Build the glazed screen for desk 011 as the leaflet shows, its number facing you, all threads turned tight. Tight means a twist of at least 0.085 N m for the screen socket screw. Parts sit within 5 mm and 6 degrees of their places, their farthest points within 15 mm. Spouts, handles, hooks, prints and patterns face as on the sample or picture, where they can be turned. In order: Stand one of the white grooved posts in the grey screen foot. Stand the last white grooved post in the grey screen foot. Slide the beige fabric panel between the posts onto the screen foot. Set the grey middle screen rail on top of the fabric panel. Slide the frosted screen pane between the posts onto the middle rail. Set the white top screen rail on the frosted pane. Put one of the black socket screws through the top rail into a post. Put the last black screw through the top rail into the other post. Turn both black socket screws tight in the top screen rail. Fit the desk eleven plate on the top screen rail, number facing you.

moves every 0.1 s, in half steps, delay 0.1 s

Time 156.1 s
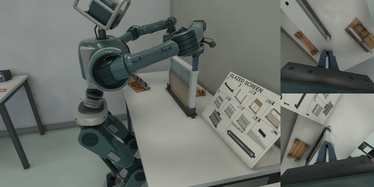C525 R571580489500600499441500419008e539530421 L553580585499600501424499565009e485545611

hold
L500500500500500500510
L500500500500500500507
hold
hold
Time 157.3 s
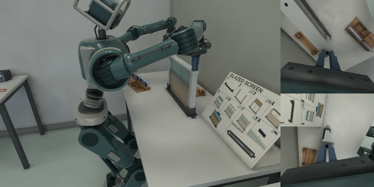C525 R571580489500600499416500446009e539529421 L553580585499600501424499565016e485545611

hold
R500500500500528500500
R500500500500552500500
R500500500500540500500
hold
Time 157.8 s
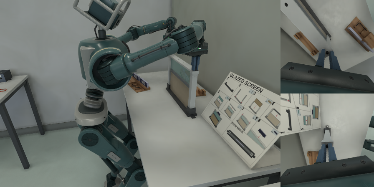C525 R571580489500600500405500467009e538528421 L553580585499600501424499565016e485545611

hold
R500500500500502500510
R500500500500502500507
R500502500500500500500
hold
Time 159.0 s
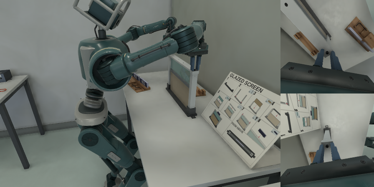C525 R571580489500600500405500470022e538528421 L553580585499600501424499565022e485545611

R500488500 L496488502
R501468497 L490468502499496498500
R504464477 L470464506494486496520
R510480446e487488458 L440478511489472494500e435502531
R513494426 L422502515484462492500e409518541
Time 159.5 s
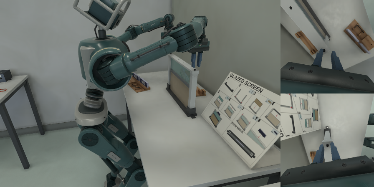C525 R571574485500600500405500470022e537526420 L548575586502600498420503559031e483544612

R512494424 L417524519482458492500e395532540
R510500440 L420546522483458496500e392534531
R508512460 L429564522485460500500
R504518479 L438576523484462502500
L447580524484466504500
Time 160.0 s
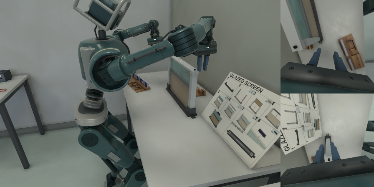C525 R574575469500600500405500470022e534527407 L527586592510598486404513524042e456551622

L448584526486466503500
L448584526487464505500
L447582528485464506500
L447578530483462507500
L447574530484460509500
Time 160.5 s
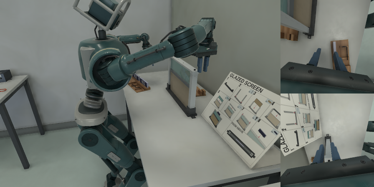C525 R574576469500600500405500470022e534528406 L514606598512597477401510492042e433558621

L449570529485462510500
L460562525489470509500
L476552516493482505500
L488534507496490502500
L494514502
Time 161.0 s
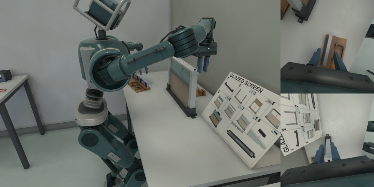C525 R574576469500600500405500470022e534528406 L502625605513594469408500462042e422559618

hold
hold
L500526496
L499550492501502502500
L499556492
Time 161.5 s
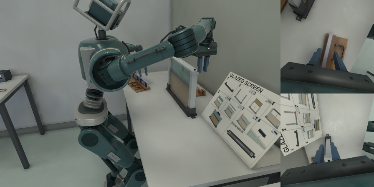C525 R574576469500600500405500470022e534528406 L502630604513594469408500461042e421558618

L500550494
L502542495
L502534495
L501520497
hold
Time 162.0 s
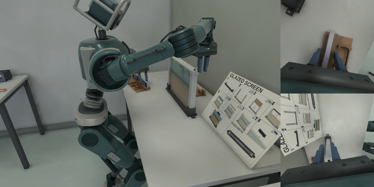C525 R574576469500600500405500470022e534528406 L502641603512594469408499462042e426558619

L500500500
L500500500500500500460
L500500500500500500460
L500500500500500500460
hold
hold
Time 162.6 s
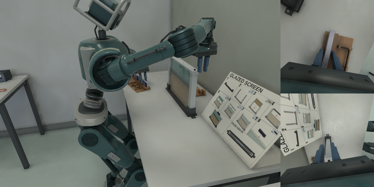C525 R574576469500600500405500470022e534528406 L502642603512594469408499462027e427558619

hold
hold
hold
L500478500
L501452497
L511430485500502500500
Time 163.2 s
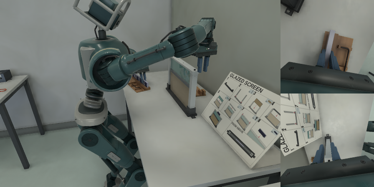C525 R574576469500600499405500470022e534528406 L502640603513594469408499461013e426558619

L521420468
L534422450500504500500
L543430437500506500500
L548434431500506500500
L549436430500506500500
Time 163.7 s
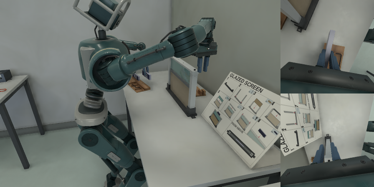C525 R574576469500600500405500470022e534528406 L507622594512594469407500464013e429558620

L549436430500506500500
L550434432497506499500e577488508
Re500496500 L549432435497506499500e579478503
L548432437500506500500
L548428437500506500500
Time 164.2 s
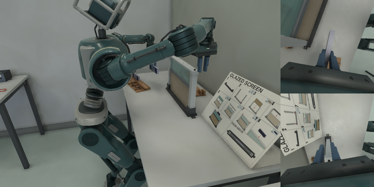C525 R574576469500600499405500470022e534527406 L522602574510594468405500469013e448556622

L549428439498506501500
L549430439498506501500
L551430440498506501500
L556432441500506500500
L559436439499506498500e580456459
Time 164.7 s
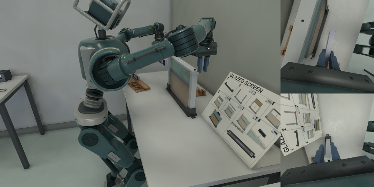C525 R574576469500600499405500470022e534527406 L536583558507594467403499475013e472548618

L564444439499506498500
L569452442499506498500
L573466446
L571478452499502498500
L554496463499502498500
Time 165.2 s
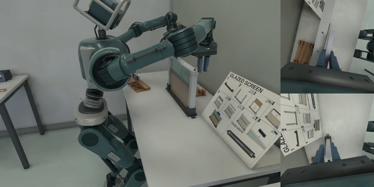C525 R574576469500600499405500470022e534527406 L554569542506594467402499480013e493538604

L534512478
L516514491
L506506498
hold
hold
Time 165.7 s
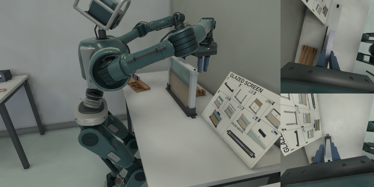C525 R574576469500600500405500470022e534527406 L562570536507594467402500481013e501538598

L497506503501504502500
L493512505501506502500
L495516504
L499514503500502500500
L500508500
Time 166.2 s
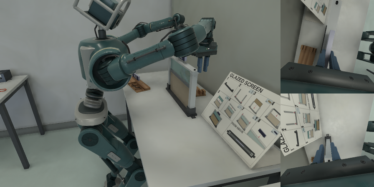C525 R574576469500600500405500470022e534527406 L562572537505594467401499484013e500539598

hold
hold
L498500501
L500504500
L500510500500498500500
L500512500
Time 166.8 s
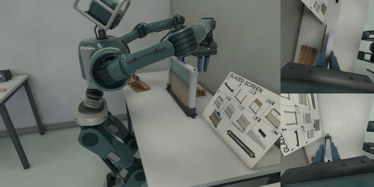C525 R574576469500600500405500470022e534527406 L562573537505594467401499484013e500539599

L500510500
L500512500
L500516500
L500516500
L500514500
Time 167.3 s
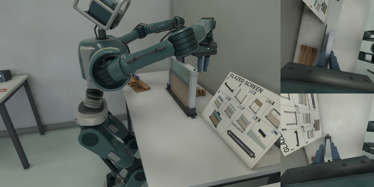C525 R574576469500600500405500470022e534527406 L562576537505594467401500483013e500540599

hold
hold
R491500495501500497540 L500504500
R483500490503500492540 L500500500498500501517
R475500486504500490540
R471498486506500489540
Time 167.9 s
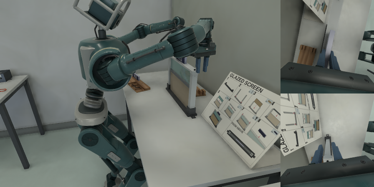C525 R572576468503600501405503470033e533527403 L562576537505594467401500483014e500541599

R467498483508500488538 L500500500500500500500
R466500481508500488500 L500494500
R465500482505500487500 L496472500
R465500482505500487500 L488446503500500500540
R467500483506500489500 L463436509500500500540
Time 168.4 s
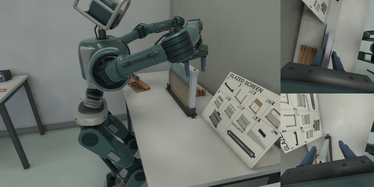C525 R565576464513599506406515471074e526528391 L561575537505594467401499483030e500540599

R472498483507500491500 L435440511500500500540e460472525
R476498488505500491500 L418450516500500500536
R478500489503500492500 L414462518
R481500490504500494500 L426472515
R486500493502500495500 L445478509
